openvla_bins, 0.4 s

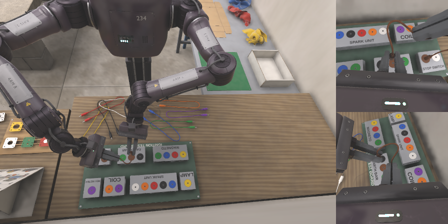R -205 180 678, 64 43 63, -9 86 -50, 2. L -154 167 730, -15 95 27, -99 -15 -1, 11. Base. Camera 1722, 9 -49 -87

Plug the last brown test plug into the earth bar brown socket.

107 175 165 128 128 128 0 121 138 140 130 129 128 0 128 128 128
